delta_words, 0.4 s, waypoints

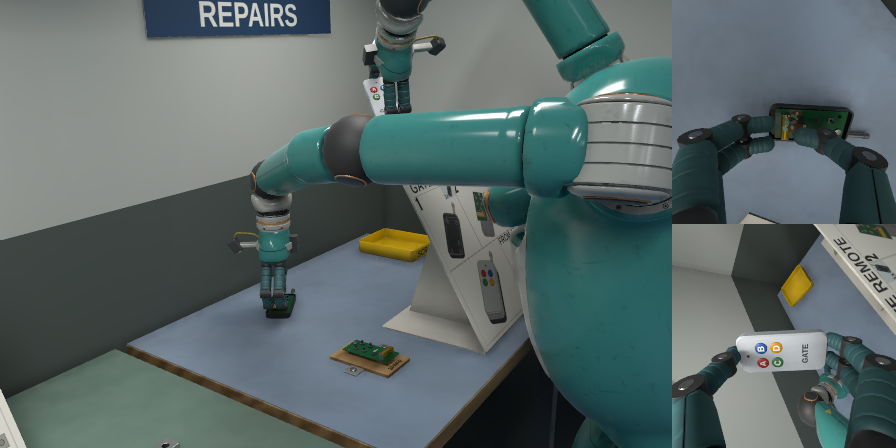R 78 100 1090, -8 69 72, 23 72 -66, 89, tips 0 -55 145, 12 51 146, -12 51 146. L -122 463 1073, 0 100 0, 6 0 100, 18, tips 0 18 130, 12 -17 130, -12 -17 130. Base. Camera 486, -1 28 96, 100 3 0

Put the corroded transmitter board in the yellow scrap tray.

R right 0 close 15t500537495i500470497m500470497 L down 11 cw 1 open 1t500500499i500500500m500500500 B500500500
